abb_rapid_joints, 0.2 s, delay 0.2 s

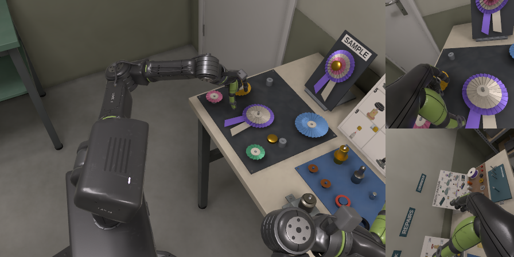R joints 135 51 -87 113 -124 94 -9, 510 -244 421, 95 31 -5, 28 -91 -31, 96, tips 15 -12 123, 21 106 124, 4 106 125, -13 107 122, -28 104 102. L joints 66 80 -50 113 59 -82 80, 486 423 69, 23 -20 -95, -71 -70 -2, 53, tips 15 -1 125, 15 -93 125, 6 -44 75, -10 -40 66, -22 -39 60. Torso joints 224. Base. Camera 100 -394 965, 17 62 -77, 96 -27 -1
T_ROB_R: MoveAbsJ [134.6,51.3,-86.9,112.7,-124.4,93.5,-8.7], vmax, fine, tool0;
T_ROB_R: g_MoveTo 96.0;
T_ROB_R: Set_thumb [14.9,-12.0,123.1];
T_ROB_R: Set_index [21.1,105.6,124.2];
T_ROB_R: Set_middle [3.9,106.3,125.3];
T_ROB_R: Set_ring [-12.6,106.7,121.6];
T_ROB_R: Set_little [-28.2,104.3,102.2];
T_ROB_L: MoveAbsJ [66.4,79.8,-49.7,113.0,59.2,-82.3,79.6], vmax, fine, tool0;
T_ROB_L: g_MoveTo 52.5;
T_ROB_L: Set_thumb [15.2,-0.8,124.5];
T_ROB_L: Set_index [15.2,-93.0,125.3];
T_ROB_L: Set_middle [6.0,-43.6,74.5];
T_ROB_L: Set_ring [-9.9,-40.2,66.0];
T_ROB_L: Set_little [-21.5,-39.1,60.0];
Set_torso [223.6];
Set_base [0.0,0.0,0.0];

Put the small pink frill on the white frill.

T_ROB_R: MoveAbsJ [134.6,51.2,-86.9,112.5,-124.3,93.6,-8.8], vmax, fine, tool0;
T_ROB_L: MoveAbsJ [64.7,104.4,-59.2,119.5,68.2,-55.5,86.0], vmax, fine, tool0;
T_ROB_L: g_MoveTo 49.2;
T_ROB_L: Set_thumb [15.2,-2.8,124.5];
T_ROB_L: Set_index [15.2,-91.0,125.3];
T_ROB_L: Set_middle [6.0,-43.6,74.3];
T_ROB_L: Set_ring [-9.9,-40.2,67.0];
T_ROB_L: Set_little [-20.5,-39.0,58.9];
Set_base [-0.2,-0.1,0.0];
